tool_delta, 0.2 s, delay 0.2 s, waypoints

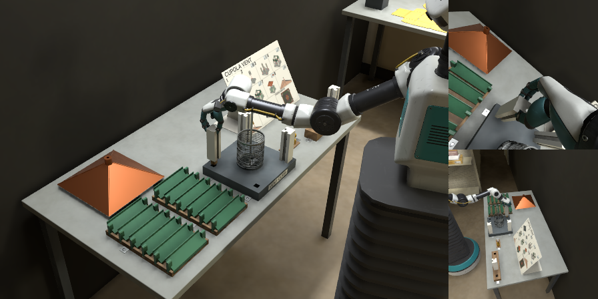R -34 1023 1551, 1 100 0, -82 1 57, 25, tips 15 28 124, 23 68 125, 6 67 125, -10 43 56, -22 42 51. Base. Camera 1222, 0 58 81, 100 -1 0

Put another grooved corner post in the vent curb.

R500500511500500500486t502517495i499491498m500491497r500500500l501500500 B500501500
